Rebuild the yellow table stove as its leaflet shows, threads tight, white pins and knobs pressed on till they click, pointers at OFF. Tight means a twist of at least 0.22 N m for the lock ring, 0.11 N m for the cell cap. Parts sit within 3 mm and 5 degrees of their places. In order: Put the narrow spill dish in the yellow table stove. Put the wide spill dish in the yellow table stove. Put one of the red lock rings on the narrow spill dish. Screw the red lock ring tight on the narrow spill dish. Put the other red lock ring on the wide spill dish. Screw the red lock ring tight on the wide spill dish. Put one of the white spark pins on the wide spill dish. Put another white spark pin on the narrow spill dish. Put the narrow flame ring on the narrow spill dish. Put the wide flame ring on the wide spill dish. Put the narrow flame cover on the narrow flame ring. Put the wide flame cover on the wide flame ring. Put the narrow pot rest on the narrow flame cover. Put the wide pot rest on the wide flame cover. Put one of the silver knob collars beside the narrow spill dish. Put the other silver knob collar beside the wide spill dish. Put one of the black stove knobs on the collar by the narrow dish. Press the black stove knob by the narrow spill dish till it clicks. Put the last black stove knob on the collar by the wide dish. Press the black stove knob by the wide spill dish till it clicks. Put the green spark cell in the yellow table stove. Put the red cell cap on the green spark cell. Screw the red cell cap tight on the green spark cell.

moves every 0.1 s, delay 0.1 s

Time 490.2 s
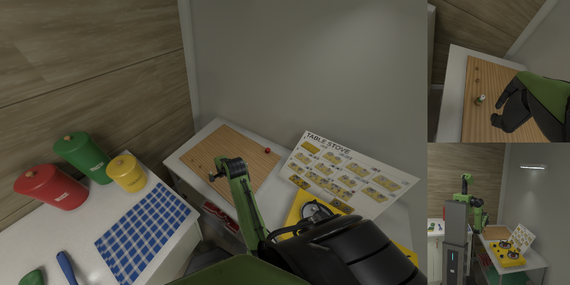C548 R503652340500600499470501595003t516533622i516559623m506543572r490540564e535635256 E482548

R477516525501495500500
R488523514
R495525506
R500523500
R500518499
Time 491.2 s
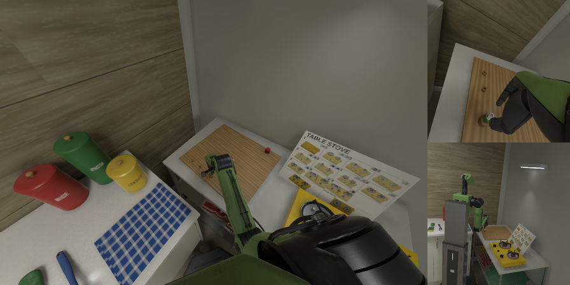C548 R494666351500600500463500593015t515526624i515568626m506543574r490540566e528633262 E482548

R501512500500501500500
R501514499
R500512500
R500510500
R500507500
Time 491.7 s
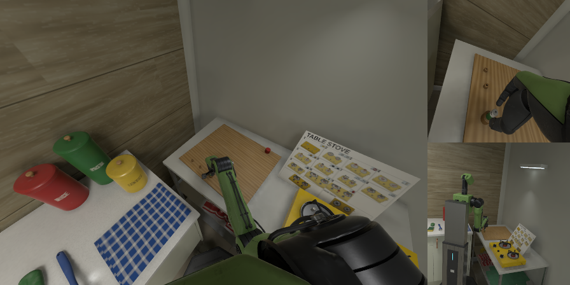C548 R494671351500600500463500593015t515526624i515568626m506543574r490540566e529633261 E482548

R500504499
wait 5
R499500500
hold
hold
hold
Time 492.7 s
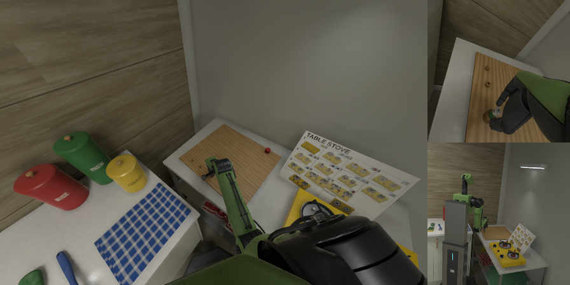C548 R494673351500600500463500593015t515526624i515568626m506543574r490540566e529634261 E482548

R500500501t500505500i500494500
hold
R500500501t500505500i500494500
Rt500504500i501494500
Rt500504500i501494500
Rt500504500i501494500
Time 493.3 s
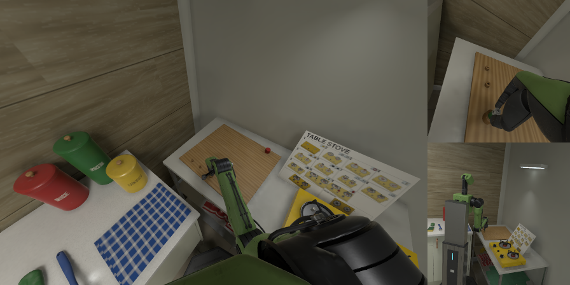C548 R494673351500600500463500593005t515532624i516560626m506543574r490540566e529633261 E482548

Rt500500499i500497499
Rt501505498i501493497m500500499r500500499
R500500500t501510497i502489496m500500497r500500497
Rt501514496i502488496
Rm500500497r500500497
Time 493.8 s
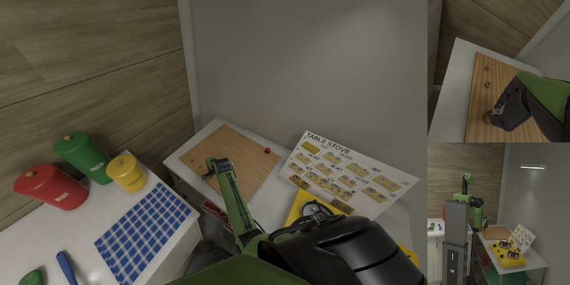C548 R494673351500600500463500593003t515532624i516557625m506544573r490540564e529633261 E482548

Rm500500497r500500497
Ri502488495m500500497
Rm500500497r500500497
Rm500500497r500500497
R500498500
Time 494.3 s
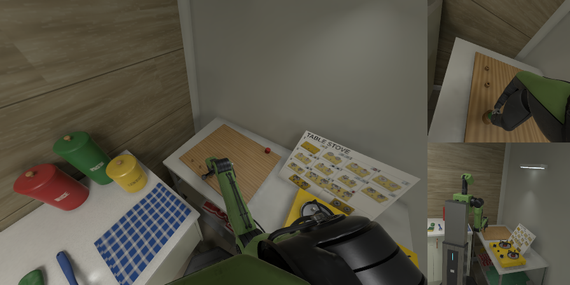C548 R494673351500600500463500593002t515533624i517557625m506544568r490540560e529633261 E482548

R500492500m500500497r500501497
R500484500
R500476500t502512496i501488496m500500497
R500470500m500501498r500501499
R500463500500500500500
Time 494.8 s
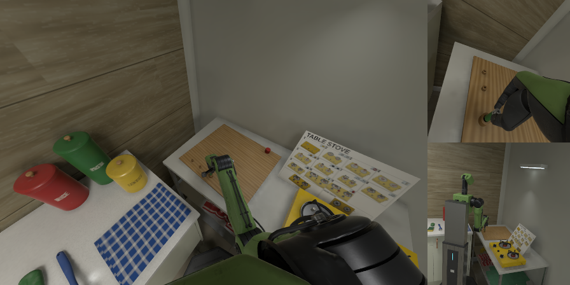C548 R494665351500600500463500593002t515533624i516557625m507544564r490541557e529633262 E482548

R502458499
R511456495500503500500
R522459490500507500500
R535472484499512500500
R545487480499516500500
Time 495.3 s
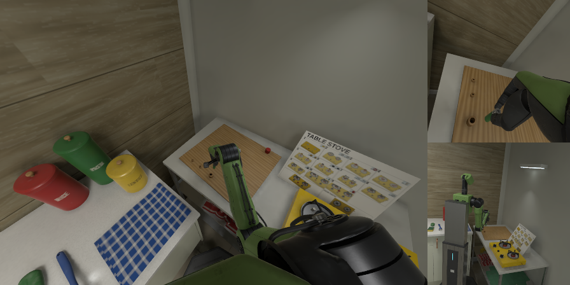C548 R498646349500600501467499595002t515534624i516557625m507545564r490542556e530632266 E482548

R548497478499518500500
R547500478500519500500
R545500480500519500500
R543500481499518499500
R541500482499518499500
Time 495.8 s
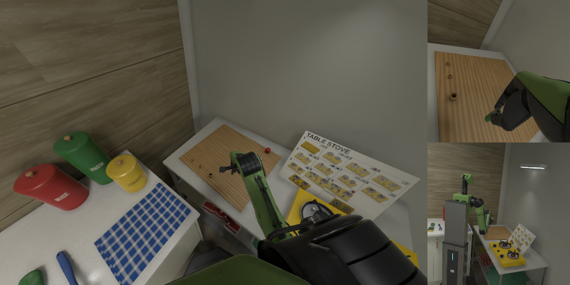C548 R523643338499600500502500600002t515534624i516557625m507545564r490542556e552633259 E482548

R539500482499519500500
R537500483500519500500
R535500484500519500500
R533500486500518499500
R530500487499518499500
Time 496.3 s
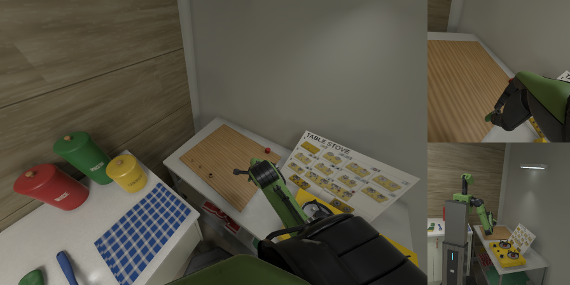C548 R542643329499600500534500594002t515534624i516557625m507545564r490542556e575626253 E482548

R527499488500518500500
R523499490500517500500
R514499494500511500500
R505500498
hold
